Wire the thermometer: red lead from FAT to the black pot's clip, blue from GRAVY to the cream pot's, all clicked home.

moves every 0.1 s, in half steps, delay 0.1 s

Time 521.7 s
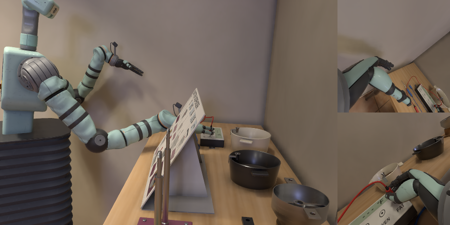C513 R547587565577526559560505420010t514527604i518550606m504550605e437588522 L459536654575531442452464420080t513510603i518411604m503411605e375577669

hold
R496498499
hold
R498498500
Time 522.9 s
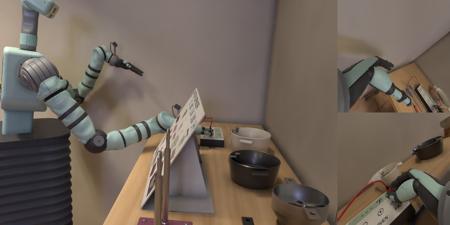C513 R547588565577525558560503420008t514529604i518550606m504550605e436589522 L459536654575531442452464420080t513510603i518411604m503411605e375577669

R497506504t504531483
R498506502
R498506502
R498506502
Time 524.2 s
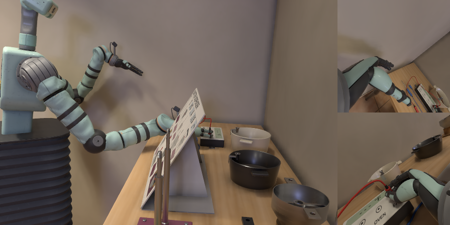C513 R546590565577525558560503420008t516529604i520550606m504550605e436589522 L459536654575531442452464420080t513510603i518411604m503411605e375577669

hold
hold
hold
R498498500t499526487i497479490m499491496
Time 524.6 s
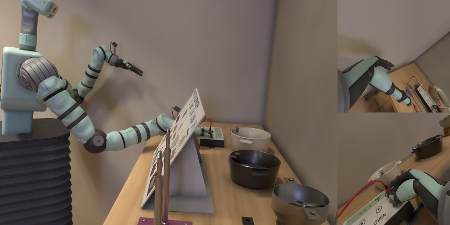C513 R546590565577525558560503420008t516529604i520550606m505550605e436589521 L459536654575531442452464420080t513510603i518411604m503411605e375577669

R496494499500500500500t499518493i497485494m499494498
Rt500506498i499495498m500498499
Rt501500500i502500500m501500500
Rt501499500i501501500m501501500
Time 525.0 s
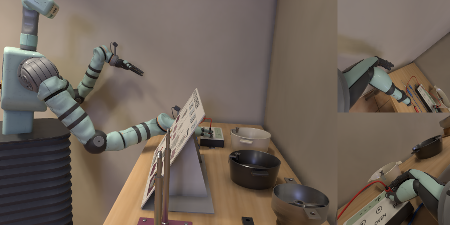C513 R546590565577525558560503420011t515527604i519551606m505550606e436589521 L459536654575531442452464420080t513510603i518411604m503411605e375577669

Rt501499500i501502500m501502500
Rt500499500i500502500m500502500
Rt500496500i500506500m500505500
Rt499496500i499504500m499504500
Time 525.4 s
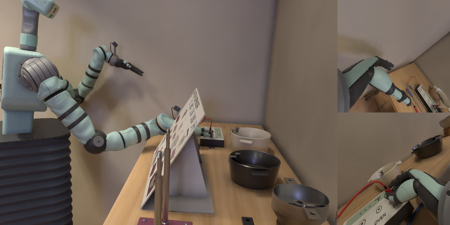C513 R546590565577525558560503420016t515525604i519554606m505553606e436589521 L459536654575531442452464420080t513510603i518411604m503411605e375577669

Rt498497500
hold
R498496500m499500500
R500494500499500494500t499500500i499500499
R502492500500500490500t499503500i499495499m499496499e498500512
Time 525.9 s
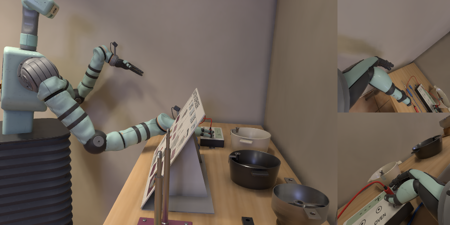C513 R546589565577525558560503420021t513522604i518556606m504556606e436589521 L459536654575531442452464420080t513510603i518411604m503411605e375577669

Rt499505500i500494500m500494500
hold
Rt500505500i500495500m500495500
Rt500499500i500494500m500494500
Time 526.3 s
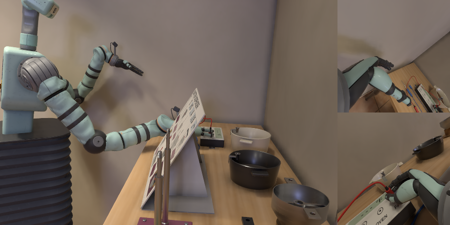C513 R547589565578522558560501420013t513526605i518551606m504551606e435589522 L459536654575531442452464420080t513510603i518411604m503411605e375577669

Rt500503499i499497499m500498499
Rt501509497i499495498m500498498
Rt501515496i499494497m500498498
Rt501514496m500497498
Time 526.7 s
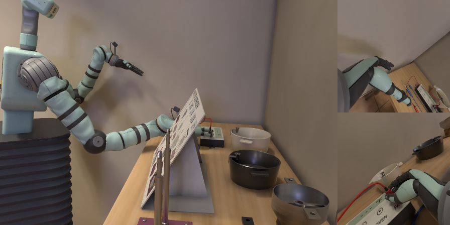C513 R547589565578522558560501420010t513526604i517549606m503549605e435589522 L459536654575531442452464420080t513510603i518411604m503411605e375577669

Ri500492497m500496498
Ri500491497m500495498
hold
hold
R496498501498500502500t502520492i499486494m501493497
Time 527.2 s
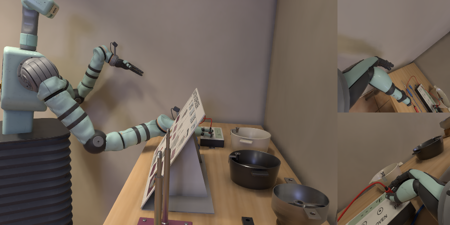C513 R547589565578522558560501420009t513527604i518549606m503549605e435589522 L459536654575531442452464420080t513510603i518411604m503411605e375577669

R495498503495500503500t504530485i498479490m501489495
R495500503t504532483i498478489m501488494
R495504503
R496506501t504531484
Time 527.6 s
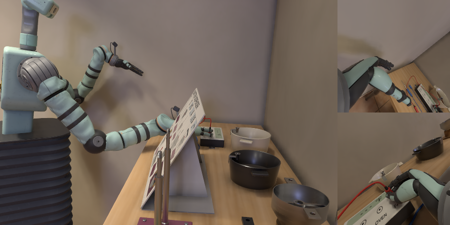C513 R546589566578524558560500420007t513529604i519549605m504550605e435589523 L459536654575531442452464420080t513510603i518411604m503411605e375576669

R498508502
R498510502 L500498500
R498512502
hold
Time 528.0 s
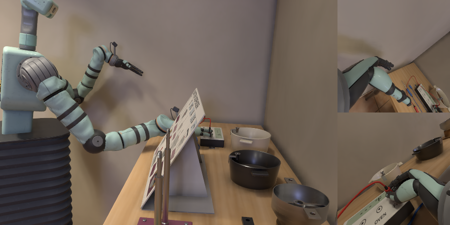C513 R546589566578523558560499420007t514529604i519549605m505550605e435589523 L459536654575531442452464420080t513510603i518411604m503411605e375577669

R500510502
R500506500
R502504500
R502504500
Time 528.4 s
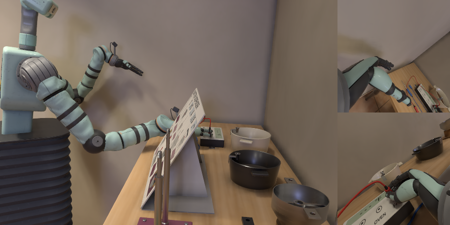C513 R546590566578524558560499420007t514529604i519549605m505549605e435589523 L459536654575531442452464420080t513510603i518411604m503411605e375577669

hold
hold
hold
R498498500t501525488i498481491m499490495
R496494499500500500500t500518493i498487494m499493497
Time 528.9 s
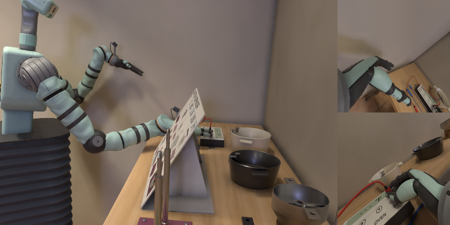C513 R546589566578524558560499420007t514529604i519549605m505549605e435589523 L459536654575531442452464420080t513510603i518411604m503411605e375577669

Rt501506498i500495498m500497499
Rt502500500i502500500m501500500
Rt501499500i501501500m501501500
Rt501499500i501502500m501502500
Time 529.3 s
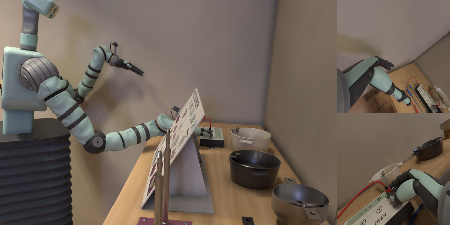C513 R546589565578524558560499420011t514527604i518551606m504550605e435590523 L460536654575531442452464420080t513510603i518411604m503411605e375576669

Rt500498500i500502500m501502500
Rt500495500i500505500m500505500
Rt499496500
Ri499502500m499503500
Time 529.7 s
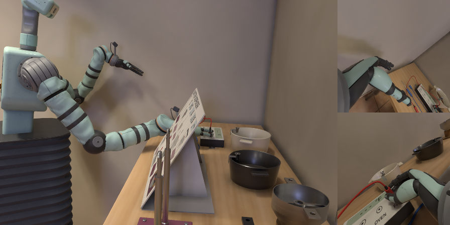C513 R546589566578524558560499420018t514524604i519555606m505554606e435590523 L459536654575531442452464420080t513510603i518411604m503411605e375576669

hold
R498496500
R500494500494500499500
R504492501492500499500t500502501i500496500m500497500
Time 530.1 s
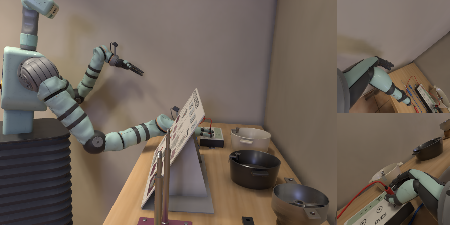C513 R546589566578525557560498420021t513523604i518556606m504556606e435589523 L459536654575531442452464420080t513510603i518411604m503411605e375576669

R502494500494500497500t500504501i500494500m500494500
Rt500505500i500494500
R498496500500500500500t500507500i500493500m500494500
Rt500502499i500498499m500494499
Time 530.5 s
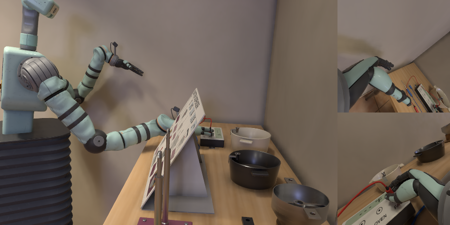C513 R547589566578525557560495420012t513526605i518551606m504551606e435589523 L459536654575531442452464420080t513510603i518411604m503411605e375576669

Rt500503499i500496499m500499499
Rt500508497i500494497m500498498
Rt501514496i499491497m500497498
Rt501515495m500496498
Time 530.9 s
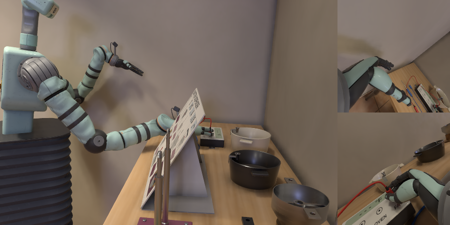C513 R547589566578525557560495420010t513527605i518549606m504550605e436589523 L460536654575531442452464420080t513510603i518411604m503411605e375576669

Rt501514496i499491497
hold
hold
R496498499504500501500t502521492i499485494m500493497
R494500501506500503500t504531484i499478489m500489495
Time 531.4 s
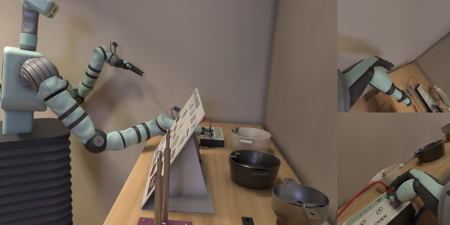C513 R547589566578525557560496420010t513527605i517550606m504550605e435589523 L459536654575531442452464420080t513510603i518411604m503411605e375576669

R494502501504500503500t505533483i499477489
R496506501i499476488m501488494
R496508499
R498510500
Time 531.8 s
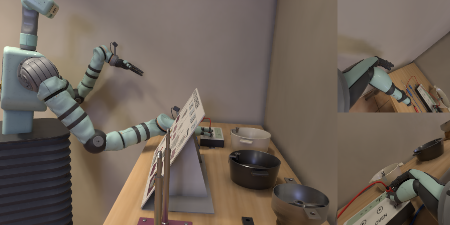C513 R546589566578525558560498420008t513529604i518549606m504550605e435589523 L459536654575531442452464420080t513510603i518411604m503411605e375576669

R498510502
R498512502
hold
R498510500
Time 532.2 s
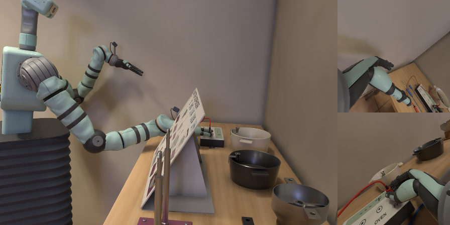C513 R546589566578524558560498420008t515529604i519550606m505550605e435589523 L459536654575531442452464420080t513510603i518411604m503411605e375577669

R498508500
R500504498
hold
hold
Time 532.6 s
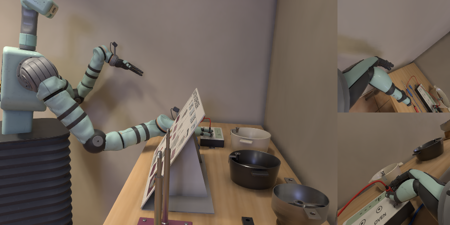C513 R547589566578524558560498420008t515529604i519550606m505550605e435589523 L459536654575531442452464420080t513510603i518411604m503411605e375577669

hold
hold
R498500500t501526488i498480491m499490496
R498496500500500500500t500519493i498486494m499493497
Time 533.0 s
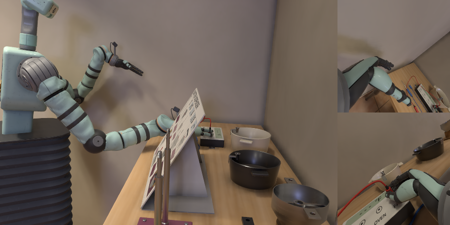C513 R547589566578525558560498420008t514529604i518550606m505550605e435589523 L459536654575531442452464420080t513510603i518411604m503411605e375577669

Rt500507498i500495498m500497499
Rt501500500i501500500m501500500
R496498499t501499500i501501500m501501500
Rt501499500i500502500m500502500
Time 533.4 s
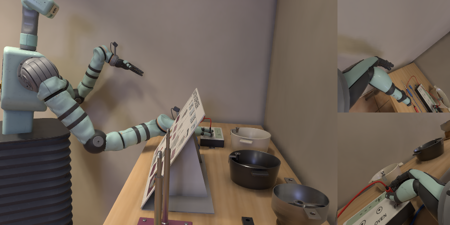C513 R547589566578524558560498420012t514527605i518551606m505551606e435590523 L459536654575531442452464420080t513510603i518411604m503411605e375576669

Rt500499500i500502500m500502500
Rt500496499i500506499m500505499
Rt499496500i500504500m499504500
Rt499497500i500503500
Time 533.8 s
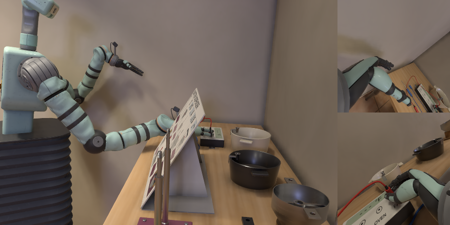C513 R546589566578525558560498420018t514524604i518555605m505555605e435590523 L459536654575531442452464420080t513510603i518411604m503411605e375576669

hold
Rt499500500i499499500m499500500
R502496498502500500500
R504494499t499503500i500496500m499497500
R502494498502500500500t500505500i500493500m500495500
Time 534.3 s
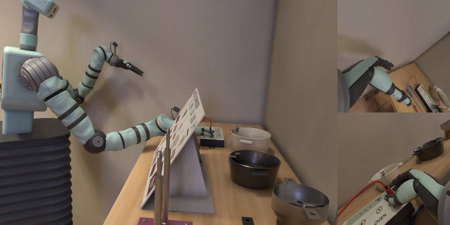C513 R547589565578524558560499420021t513523604i518556606m504556605e435589523 L459536654575531442452464420080t513510603i518411604m503411605e375576669

Rt500505500i500493500m500495500
Rt500502500i500493500m500494500
Rt500499500i500497500m500494500
Rm500494500
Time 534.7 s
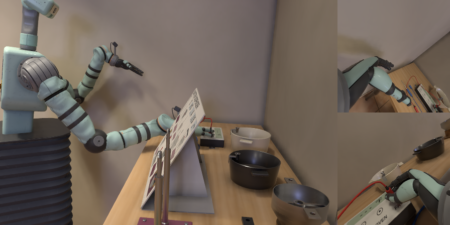C513 R547589565578524558560500420012t513525605i518549606m503550606e435589523 L459536654575531442452464420080t513510603i518411604m503411605e375576669

Rt500506499i500495498m500499499
Rt501512497i499493497m500499498
Rt501516496i499491497m500498498
Rt501516495i499491497m500497498
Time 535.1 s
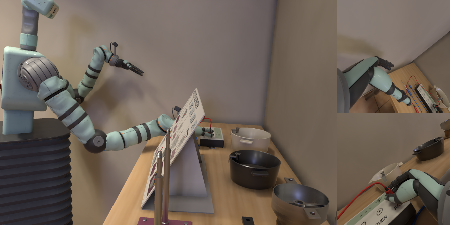C513 R547589565578524558560500420011t513525605i518548606m503549605e435589523 L459536654575531442452464420080t513510603i518411604m503411605e375576669

Rm500496498
Rt502514496i499490496
hold
hold
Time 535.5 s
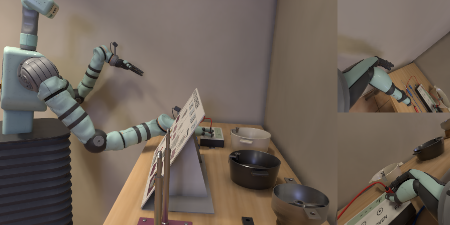C513 R547589565578524558560500420010t513526605i517548606m503549605e436589523 L459536654575531442452464420080t513510603i518411604m503411605e375576669

Rt502523491i499484493m501493497
R496498499502500500500t504534483i499476488m501489495
R496500499t505538479i500473486m501487494
R498504502i501472485m501487493
